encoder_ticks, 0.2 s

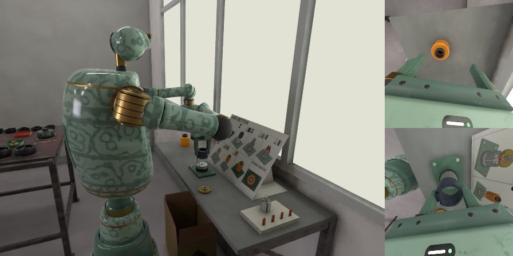R joints 78 7 -87 90 -144 111 -47, 415 33 968, 1 0 -100, 100 7 1, 55. L joints 70 60 -61 84 117 -117 -48, 498 422 1019, 0 0 -100, 95 -31 0, 110. Torso joints 389. Base. Camera -45 -941 1404, 37 89 -28, 92 -38 1
2932,2123,1061,3074,413,3316,1508,55,2841,2726,1356,3006,3374,711,1505,110,389,0,0,2048

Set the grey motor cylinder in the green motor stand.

2916,2124,1054,3065,406,3299,1510,45,2841,2726,1356,3006,3374,711,1505,110,389,0,0,2048
